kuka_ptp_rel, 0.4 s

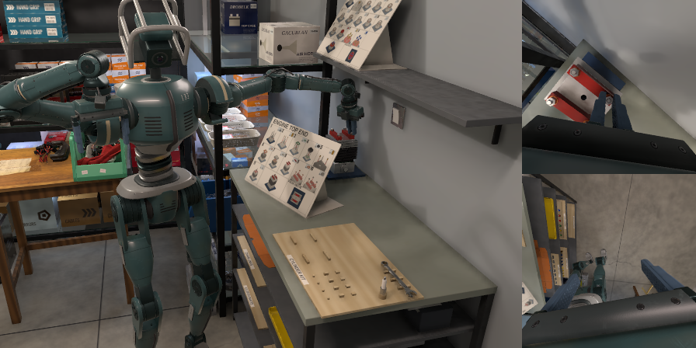R joints 136 63 -101 108 -60 111 -131, 360 -298 418, 0 0 -100, 0 -100 0, 110. L joints 65 103 -76 54 89 -75 51, 182 828 203, -2 26 -97, 99 13 2, 12. Torso joints 483. Base. Camera 1558 -638 842, -75 53 -40, 58 82 1

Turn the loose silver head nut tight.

R: PTP_REL {A1 -0.01, A2 -0.05, A3 0.00, A4 -0.03, A5 0.01, A6 0.00, A7 0.01}
L: PTP_REL {A1 4.52, A2 2.64, A3 -4.69, A4 -1.11, A5 9.81, A6 4.37, A7 -39.72}
L: GRIP(9.4)
